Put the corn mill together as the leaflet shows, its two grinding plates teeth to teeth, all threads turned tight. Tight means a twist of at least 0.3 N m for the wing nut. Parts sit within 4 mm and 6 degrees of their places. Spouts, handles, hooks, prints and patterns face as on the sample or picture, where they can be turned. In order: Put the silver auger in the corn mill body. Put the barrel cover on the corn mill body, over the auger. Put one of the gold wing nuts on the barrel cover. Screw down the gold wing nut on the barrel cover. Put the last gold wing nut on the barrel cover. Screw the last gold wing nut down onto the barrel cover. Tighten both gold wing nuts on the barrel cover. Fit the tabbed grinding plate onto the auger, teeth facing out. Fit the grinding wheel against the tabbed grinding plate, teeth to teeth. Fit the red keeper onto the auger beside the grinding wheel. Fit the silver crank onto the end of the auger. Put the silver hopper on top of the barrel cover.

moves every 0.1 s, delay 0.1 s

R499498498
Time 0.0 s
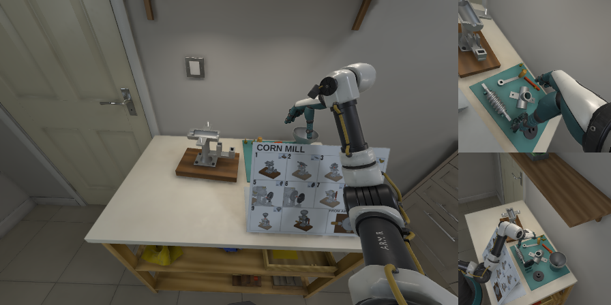C539 R569575383500600500462500592096t515488623i521606624m504606625r487607622l472604602e589583305 E477533

hold
Ri501500500r500489501l500498501
R500498499i502500500m501500500r500458494l502476507
Rm502500500r502436467l506446496
Rm502500500r503449447l507439468
Ri501500500r502476456l504462454
Rl502488463
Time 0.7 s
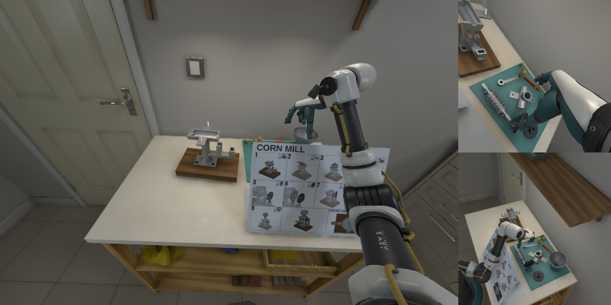C539 R569575383500600500462500592096t515488623i523605624m506606625r490540575l478538577e589583305 E477533

Rl500500483
Rt500501500i500499500m500499500r500501495l501500494
R497497502503500500500t500505501i500493501m500495500
R494495507507499500500
R490493513512498500500t500505501m500495500
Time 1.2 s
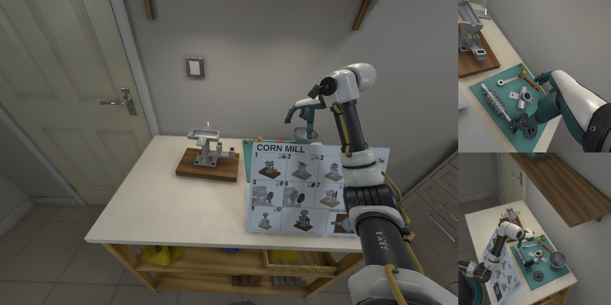C539 R568574385500600504461496592094t515492624i524599625m506602625r490540566l479539559e588583305 E477533

R488491518516497501500t500505501m500499500
R487489520518497501500t500511502i500496501m500496500r500500498l500501499
R488487519519497501500t500501500i500501500m500498500r500499500l500501500
R490486517519497501500i500501500r500499500
R492484515520498501500r500500501l500500501
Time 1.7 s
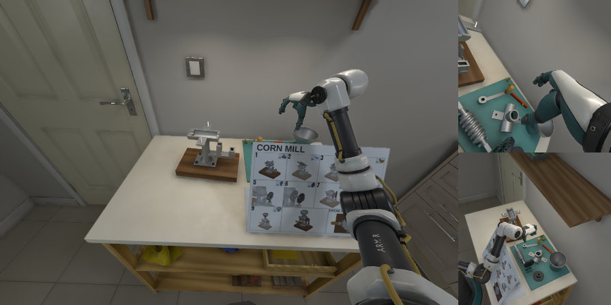C539 R563570395498595533457470585084t515499625i524597626m506599625r490540566l479540559e589587303 E477533

R494483513520498500500
R497482512519498500500
R500480510519498500500
R503479507519499500500
R506478504519499499500
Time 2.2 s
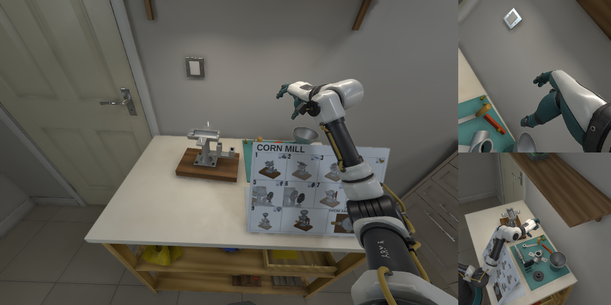C539 R561560404496577564454442567088t515495624i524599626m506599625r490540566l478540560e594588298 E477533

R509476502520498499500
R510476500519497498500
R509477498517496498500
R508478497515495498500
R506480497512495497500
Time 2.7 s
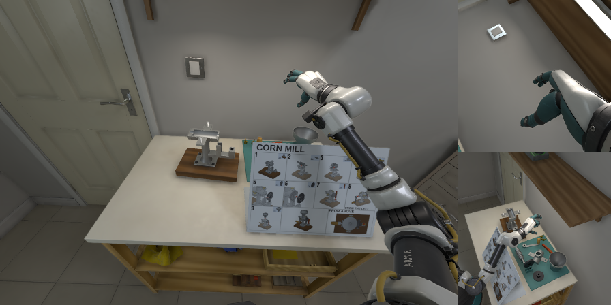C539 R566548406495552585449425543088t515495624i524599626m506599625r490540566l478540560e607579289 E477533

R505482496511495497500
R505483496510495497500
R505484496509494496500
R506484496509494496500
R506485496509494496500
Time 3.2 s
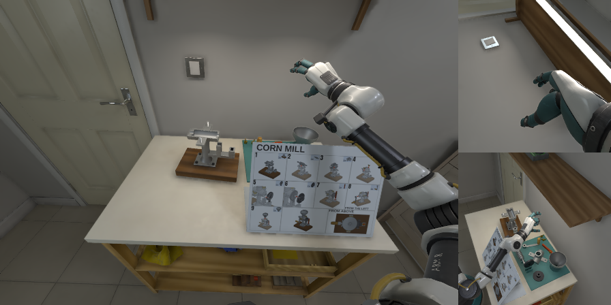C539 R569539405488536593440423522088t515495624i524599626m506599625r490540566l478540560e613566283 E477533

R507487496508494495500
R508488496507494493500
R508489496507494492500
R509490495507493492500
R510492494506493491500
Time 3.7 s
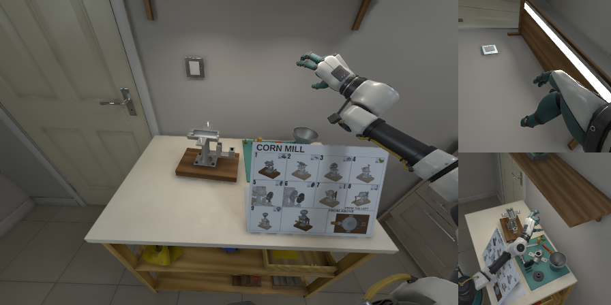C539 R574532404481524595430429504088t515495624i524599626m506599625r490540566l478540560e615553281 E477533

R511495494504493490500
R512497493504493489500
R514499491503492488500
R516502490501492486500
R517505488498492485500
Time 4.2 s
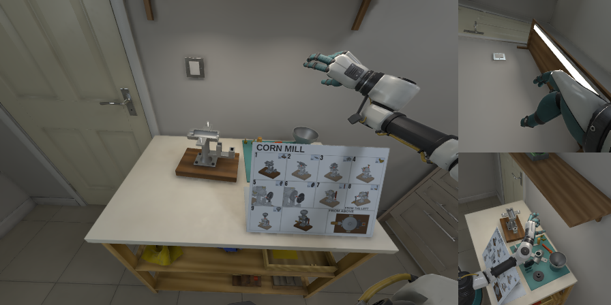C539 R580532401472522594417445489088t515495624i524599626m506599625r490540566l478540560e614544282 E477533

R517508486496492484500
R516508486496493486500
R511505489496494489500
R506503492497497493500
R502500495498499497500
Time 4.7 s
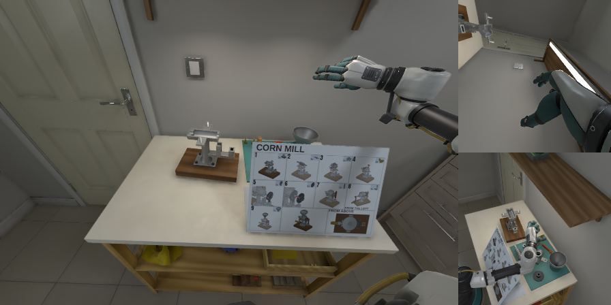C539 R589537395468536588408466480088t515495624i524599626m506599625r490540566l478540560e611538283 E477533

hold
hold
hold
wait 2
R498497496
R497496496
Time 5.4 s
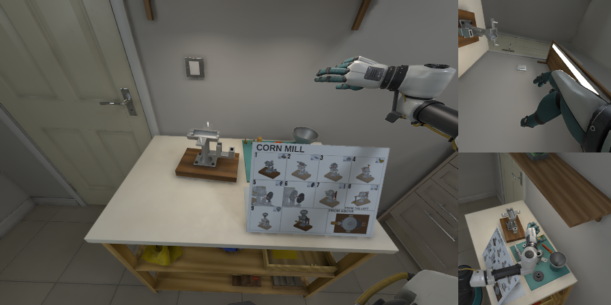C539 R589537395468536587408466480088t515495624i524599626m506599625r490540566l478540560e612538283 E477533

hold
hold
R499498497
hold
E493500
E470502
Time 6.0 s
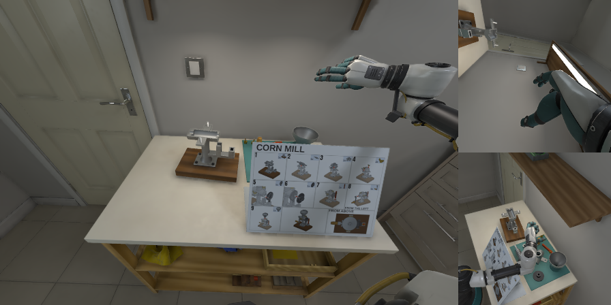C539 R588536394468536587408466480088t515495624i524599626m506599625r490540566l478540560e612538283 E477533

E439503
E413505
E405505
E419504
E448502
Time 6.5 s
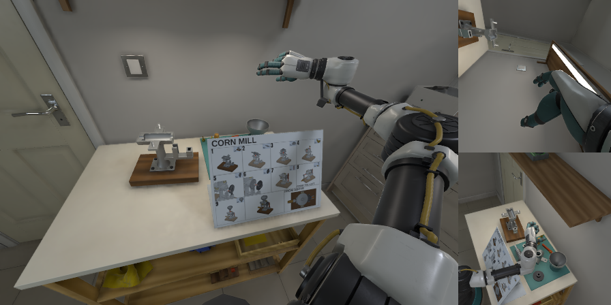C539 R523536415439536570421466449088t515495624i524599626m506599625r490540566l478540560e584539319 E456534

hold
hold
hold
hold
hold
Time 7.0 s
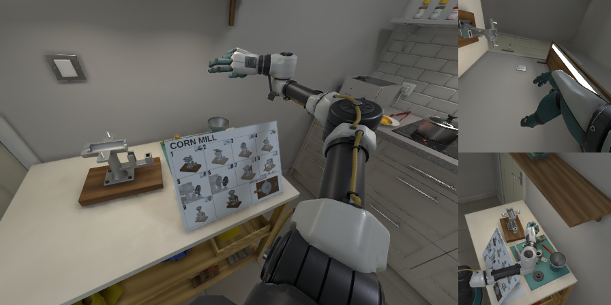C538 R498536416430536562428466439088t515495624i524599626m506599625r490540566l478540560e572539330 E448534

hold
B501501501
B507507507
B516518517
B526529528
B534537535
B538541539
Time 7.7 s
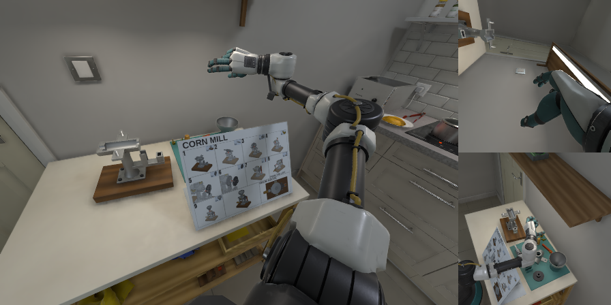C539 R497536416430536562429466439088t515495624i524599626m506599625r490540566l478540560e564538330 E448534

B536540538
B533536535
B525528527
B515517517
hold
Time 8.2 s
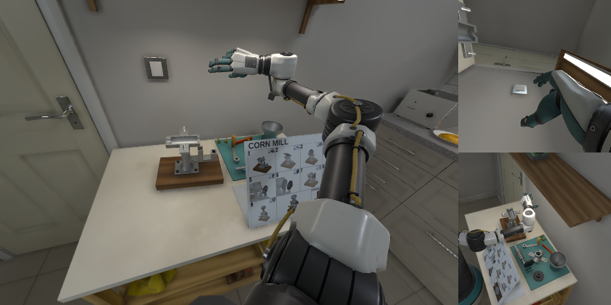C538 R499536416430537562428467439088t515495624i524599626m506599625r490540566l478540560e573539330 E448534

hold
hold
hold
hold
hold
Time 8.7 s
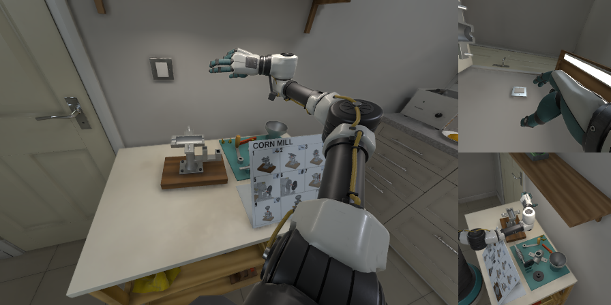C538 R498537416430536562428466439088t515495624i524599626m506599625r490540566l478540560e571539330 E448534

hold
hold
hold
hold
R502502495500499498500
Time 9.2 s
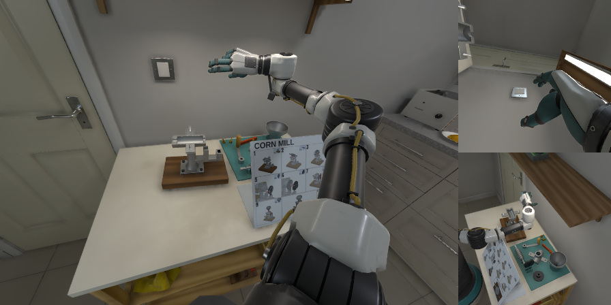C538 R498537416430536562428466439088t515495624i524599626m506599625r490540566l478540560e572539330 E448534

R504508493501497495500
R509516490502494490500
R514523487502491486500
R518530484502489482500
R520534483502487480500
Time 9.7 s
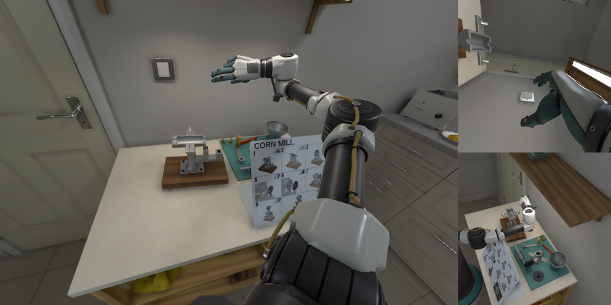C538 R503546413431547555431480431088t515495624i524599626m506599625r490540566l478540560e571539330 E448534

R520535482501486479500
R521535481501486478500
R521535482501486478500
R522535483501486478500
R522535484501486478500
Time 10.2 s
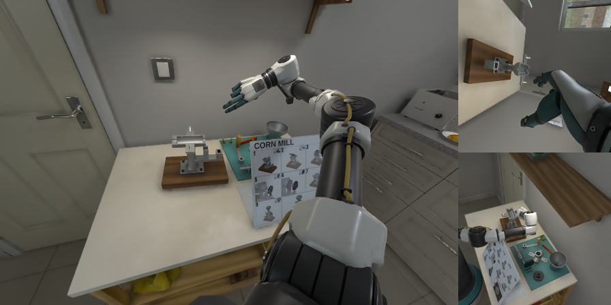C538 R514567404442571541448506415088t515495624i524599626m506599625r490540566l478540560e568538331 E448534

R522533484501486478500
R523533485501486478500
R523533486500486479500
R523534487499485478500
R523533488499485478500
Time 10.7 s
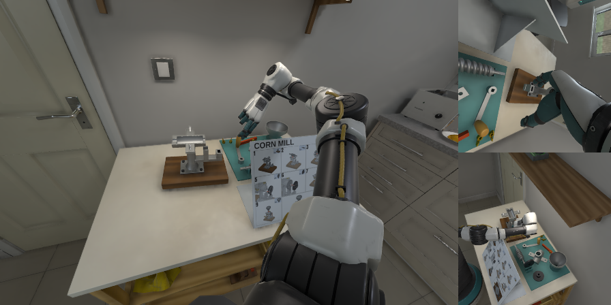C538 R528587397465589529478522405088t515495624i524599626m506599625r490540566l478540560e565537333 E448534

R524532488500485479500
R524532488499485479500
R524532488499486479500
R523530489499486480500
R520524490499488484500
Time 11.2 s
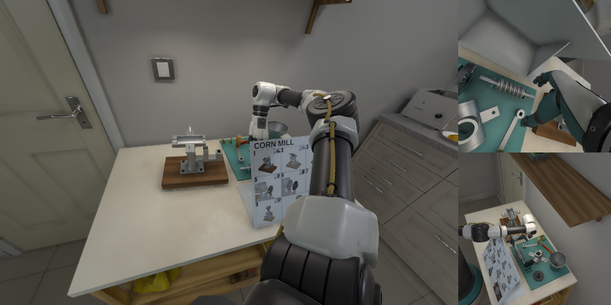C538 R543608391498598521518521404088t515495624i524599626m506599625r490540566l478540560e563537334 E448534

R515518492499491488500
R508509494499495493500
R504503496500498496500
hold
hold
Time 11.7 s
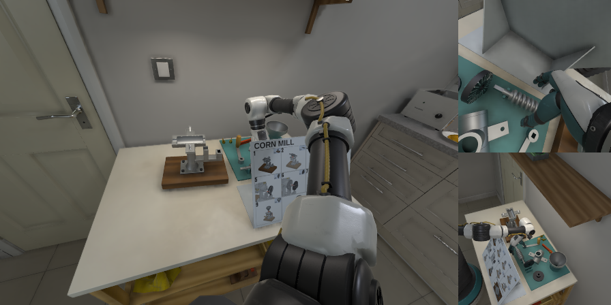C538 R548614389509598520529517406088t515495624i524599626m506599625r490540566l478540560e562538335 E448534

hold
R501501498499500500500t500505500i500496500m500495500
R501505499497500499500
R500510501496500499500t500505500i500496500m500495500
R500514501495500499500t500505500i500496500m500495500
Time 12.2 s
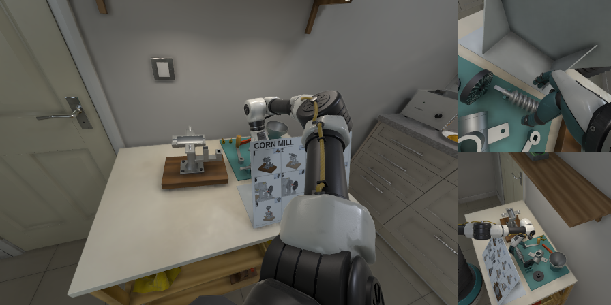C538 R548616389510598516529513405079t515500624i524594626m506594625r490540566l478540560e557539337 E448534

R500515501496500499500t500505500i500496500m500495500
R500514500497500499500t500505500i500496500m500495500
R501512499t500504500i500496500m500495500
R501509499t500504500i500496500m500495500
R501505498t500504500i500496500m500495500
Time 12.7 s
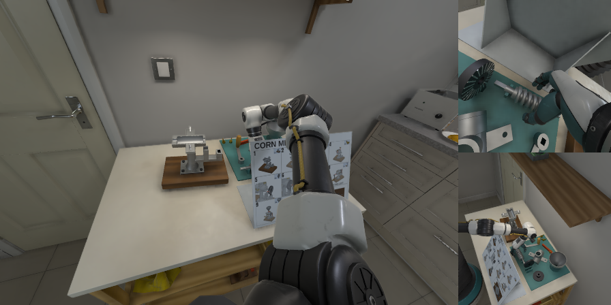C538 R548625390511599511529507405065t515507624i523588626m506586625r490540566l478540560e550543340 E448534

R501503498t500504500i500496500m500495500
Rt500504500i500496500m500495500
Rt500504500i500496500m500495500
Rt500504500i500496500m501495500
Rt500504500i500495500m501495500
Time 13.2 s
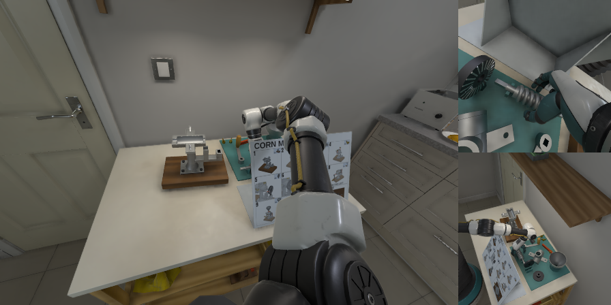C538 R549626390511599511529508405051t515513624i523581626m506578625r490540566l478540560e550543340 E448534

Rt500504500i500495500m500495500
Rt500504500i500495500m500495500
Rt500504500i500495500m500495500
Rt500504500i500495500m500495500
Rt500504500i500494500m500500499
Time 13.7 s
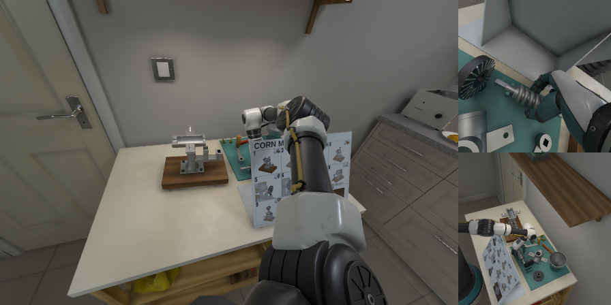C538 R549626390511599511529508405040t515518624i523574626m507572626r490540566l478540560e550543340 E448534

Rt500504500i500494500m500501500
Rt500499500i500494500
Rt500505499i500497499m500496499r500500499
Rt501517496i499492497m499491497r500500497l500500498
Rt502527492i499487496m499487495
Rt503528492i498486496m499487496r500500497l501500497
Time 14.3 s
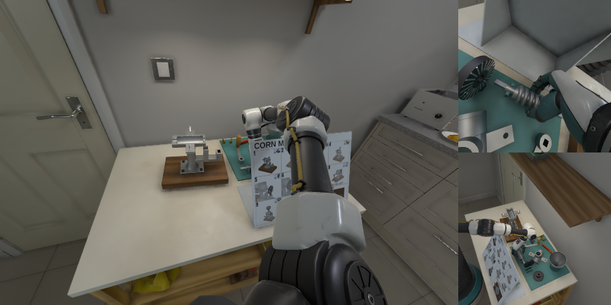C538 R549626390511599511529508405034t515522624i524570625m506571624r490540564l478540558e550543340 E448534

Rt503528492i498485496m500487496r500500497
Rr500500497l501501498
Rr500500497l501501498
R500497498r500500497l500500498
R500494498l500500498
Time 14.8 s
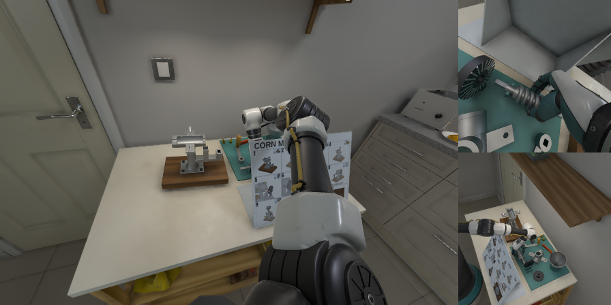C538 R549626390511599511529508405033t515522624i523570625m506571625r490540561l479540555e550543340 E448534

R500490498r500501497l500500498
R500482498
R499474497500499500500t502526492m499486496l500501498
R497474498500496500500t501515495i500491498m499489497r500501499
R494475499500492500500t500505499i500496500m500494499r500501499
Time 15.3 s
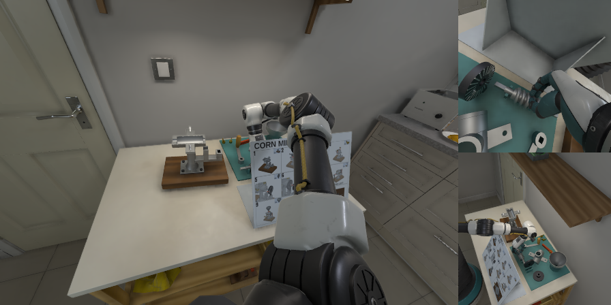C538 R548617390511599512532508406000t517546618i522557622m506558621r490541557l478541552e552539339 E448534

R488477501500486500500t498486507i502506504m501503504r500499509l501498508
R487482500500485500500t498488506i501504503m501503504
R492491499500491499500t498492505i501501502m500501503
Rt500501501i500496500m500497501l500500502
Rt500504500i500495500m500496500
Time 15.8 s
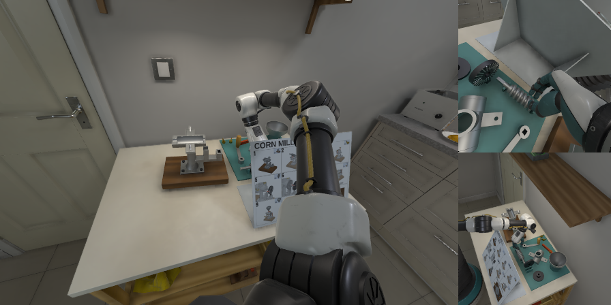C538 R543611391509599513548507413009t515535624i524560625m506558625r490540566l479539560e550534338 E448534

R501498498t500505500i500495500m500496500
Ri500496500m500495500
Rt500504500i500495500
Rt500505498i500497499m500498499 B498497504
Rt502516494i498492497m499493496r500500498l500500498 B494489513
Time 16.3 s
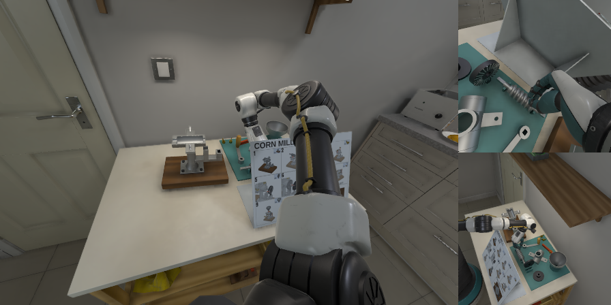C538 R544610391509599513548507413000t515542624i524552625m506552625r490540566l479539560e551534338 E448534

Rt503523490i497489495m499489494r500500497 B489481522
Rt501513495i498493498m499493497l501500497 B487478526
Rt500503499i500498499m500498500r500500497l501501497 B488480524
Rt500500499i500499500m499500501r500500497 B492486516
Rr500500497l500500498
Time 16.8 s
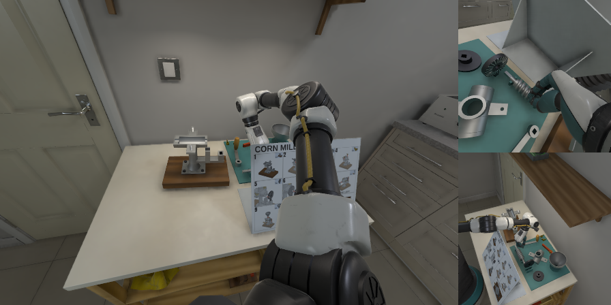C539 R543611391509599513548507413000t515544623i524552625m506551625r490540562l479540556e549534338 E448534

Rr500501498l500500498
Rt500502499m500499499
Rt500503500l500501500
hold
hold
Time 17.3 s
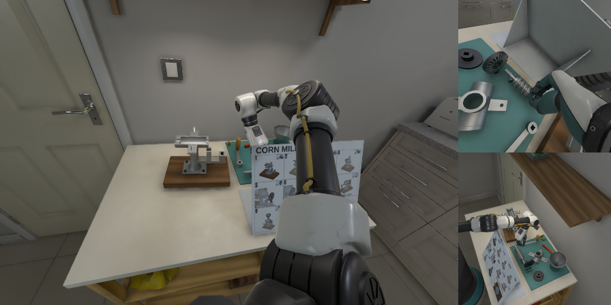C538 R544610391509599513548507413000t515543623i524552625m506551625r491541560l479540554e551534338 E448534

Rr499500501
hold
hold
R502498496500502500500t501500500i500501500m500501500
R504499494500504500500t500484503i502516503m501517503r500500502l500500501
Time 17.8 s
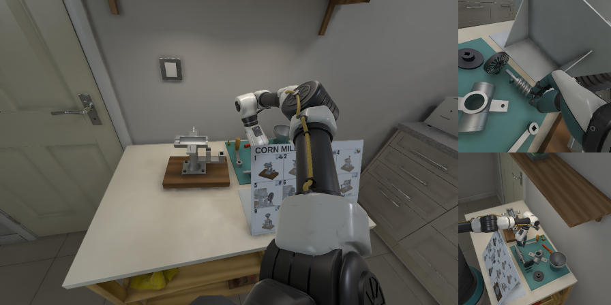C538 R544611391509599513547507412000t515543624i524553626m506552625r490541561l479541555e551535338 E448534

R507500491499507500500t499462503i504534502m501533503r500499503l500500502
R509501488499510499500t499455500i501537500m500543500r501498503
R511502486499512499500t500466498i498527498r500499503l500500502
R511504485498513500500i497517497m500517497r500500502
R510504487498512500500
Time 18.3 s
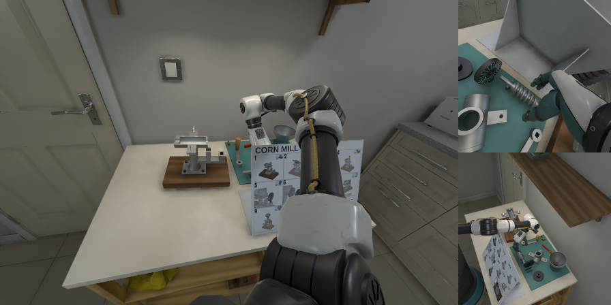C538 R548612386512599510532505406081t515498625i525592627m506596626r490539564l478541557e557538337 E448534

R508503489499509499500r500501501l500499501
R504501493500505499500
R502500496500502500500
Rl501500501
Rl501500501
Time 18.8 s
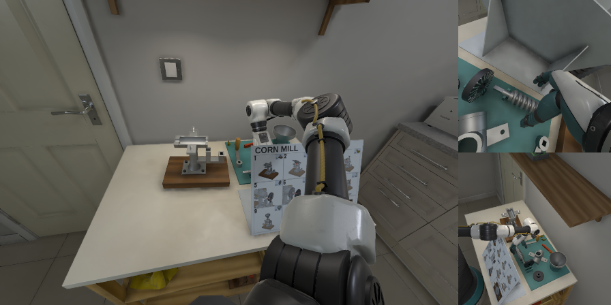C538 R551614383513599507521504402089t515494625i524599625m507599625r490540566l478540559e560540336 E448534

hold
Rl500499501
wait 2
R500501497t500504500i500494500m500495500
R501505497
R501510497i500495500m500495500
R501513498501500501500t500503499i500495500m500495500
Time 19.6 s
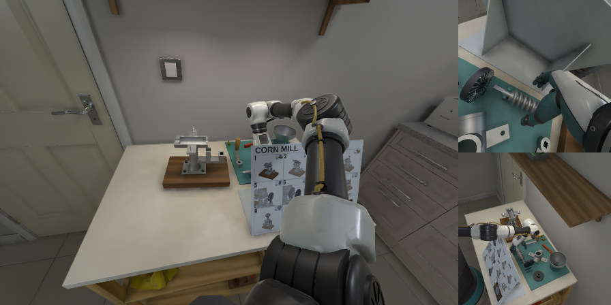C538 R551617383513599507521504402080t515498625i524593625m507594625r490540566l479539560e560541336 E448534

R501515498t500503499i500494500m500495500
R501514498t500504500m500495500
R501512499501500500500t500506500i500494500m500495500
R501509499t500506500i500494500m500495500
R501506498t500505500i500495500m500495500
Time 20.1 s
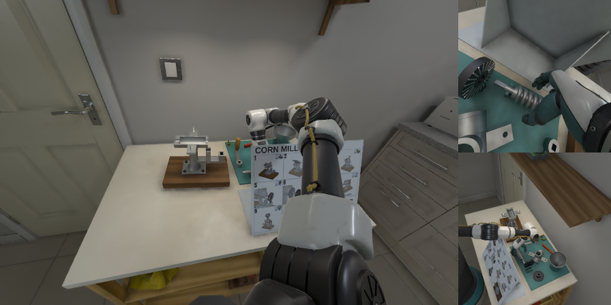C538 R551625383513599508521505402065t515505624i524584625m507586625r490540566l479539560e558543337 E448534

R501503498t500505500i500495500m500495500
Rt500505500i500495500m500495500
Rt500505500i500495500m500495500
Rt500505500i500495500m500495500
R500498497t500505500i500495500m500495500
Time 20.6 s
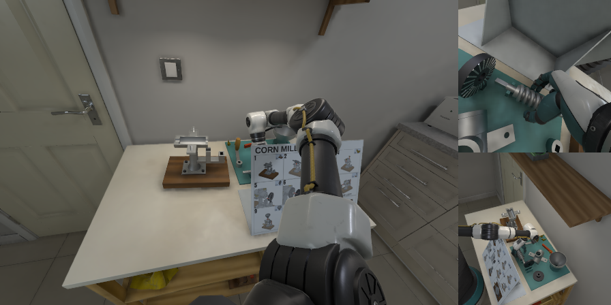C538 R551627383513599508521505402050t515512624i524577625m506579625r490540566l479539560e558543337 E448534

Rt500504500i500495500m500495500
Rt500504500i500495500m500495500
Rt500504500i500495500m500495500
Rt500504500i500501500m500495500
Rt500504500i500501500m499500500
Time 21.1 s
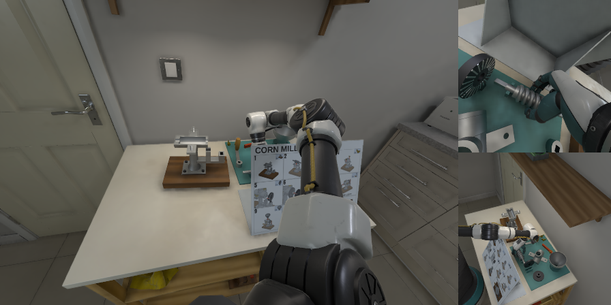C538 R551627383513599508521505402039t515518624i524572626m506572626r490540566l479539560e558543338 E448534

Rt500504500m500501500
Rt500506499i500495499m500496498l500500499
Rt501519496i499488498m500488496r500500498l501500498
Rt503530491i498482496m499482494r500500497l501500497
Rt503533489i498482495m499481494r500500497
Rt503534488i498481494m499481493r500500497l501500497
Ri498482495r500500497
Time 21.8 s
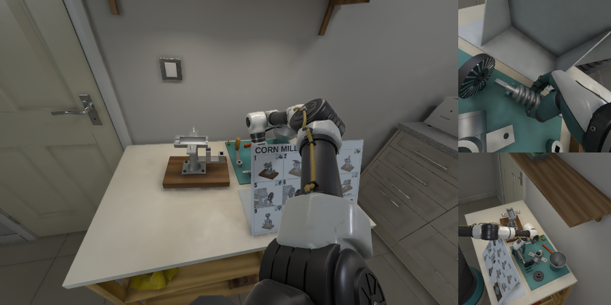C538 R551627383513599508521505402034t515521624i524571625m506571625r490540563l479539557e558543338 E448534

Rr500500497l501501498
Rr500500497l500500498
hold
R500495498r500501497l500500498
R500490498
